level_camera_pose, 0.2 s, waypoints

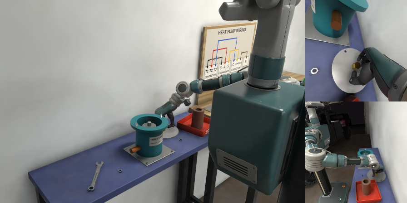R 64 612 1154, 1 100 0, -98 1 -18, 24, tips 17 20 106, 17 74 107, 7 44 75, -10 40 66, -22 39 60. Camera 1407, 1 38 93, 100 -2 0
R516653539501600500402501482024t500500500i500500500m500500500r500500500l500500500

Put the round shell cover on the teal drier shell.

R516653539501600500402501482017t500505500i500496500
